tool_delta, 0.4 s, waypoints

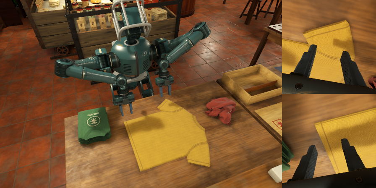R -101 808 699, 10 94 -33, 95 0 30, 45. L 147 809 859, 11 94 -33, 95 0 32, 45. Base. Camera 1691, -1 68 73, 100 2 0

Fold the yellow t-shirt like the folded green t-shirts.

R524504562500500500500 L526503561500500499500 B500500500
